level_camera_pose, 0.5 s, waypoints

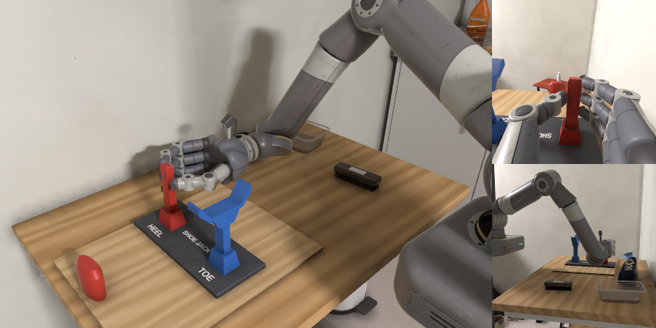R -149 463 763, -77 0 -64, -64 -2 77, 18, tips 0 -22 176, 30 20 178, 0 19 178, -30 19 178. Base. Camera 588, 0 49 87, 100 1 0
R463616441423500436436498577018t500500500i500500500m500500500r500500500 B500500500

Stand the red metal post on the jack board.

R463619441423500436436498577003t500524490i500487495m500486495r500487495
